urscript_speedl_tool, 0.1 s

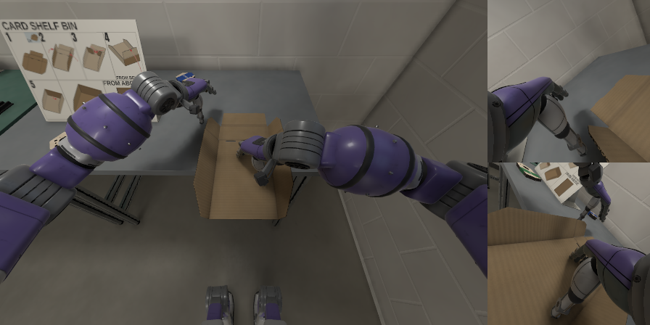R 22 401 265, -1 100 3, -58 -3 82, 96, tips 15 -12 123, 21 106 124, 4 107 125, -12 107 122. L -128 349 487, 12 93 35, -29 37 -88, 96, tips 15 12 123, 21 -106 124, 4 -106 126, -12 -107 122. Base. Head 0 55. Camera 1276, 0 82 58, 100 0 0

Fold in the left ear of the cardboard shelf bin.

speedl(in_tool([-0.003, 0.001, 0.004, 0.00, 0.00, 0.00]), a=5) # right
rq_move(19) # right
set_thumb([0.001, -0.010, -0.004]) # right
set_index([0.000, 0.000, 0.000]) # right
set_middle([0.000, 0.000, 0.000]) # right
set_ring([0.000, 0.000, 0.000]) # right
speedl(in_tool([0.075, -0.011, 0.021, 0.01, -0.02, -0.04]), a=5) # left
rq_move(1) # left
set_thumb([0.000, 0.000, 0.000]) # left
set_index([0.000, 0.000, 0.000]) # left
set_middle([0.000, 0.000, 0.000]) # left
set_ring([0.000, 0.000, 0.000]) # left
set_base([0.000, 0.000, 0.00])
set_head([0.00, 0.00])
